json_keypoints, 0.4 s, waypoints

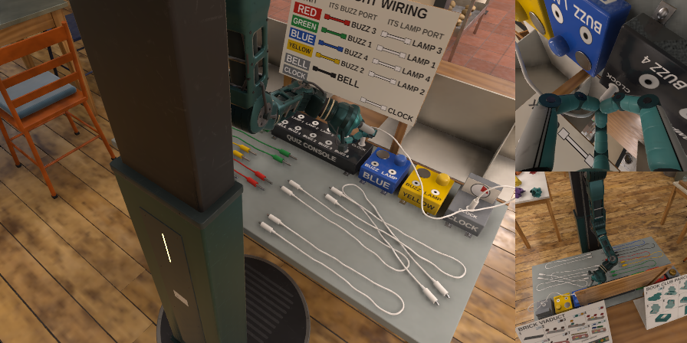R 458 -139 81, 61 -40 -69, 21 92 -34, 2, tips 0 -11 136, 6 4 133, -9 5 136. Base. Camera -417 -411 781, 57 43 -70, 60 -80 1
{"arm": {"points": [385.1, -91.2, 163.6, 455.9, -148.9, 85.0, 460.7, -128.5, 77.5], "thumb": [0.0, -11.3, 135.9], "index": [6.1, 3.5, 133.1], "middle": [-8.7, 5.0, 135.5]}, "base": [0.0, 0.0, 0.000]}

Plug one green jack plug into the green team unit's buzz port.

{"arm": {"points": [351.1, -65.4, 200.7, 419.4, -130.8, 123.8, 426.4, -91.0, 108.3], "thumb": [0.0, -20.4, 136.8], "index": [16.8, 9.8, 136.5], "middle": [-17.1, 10.0, 136.3]}}
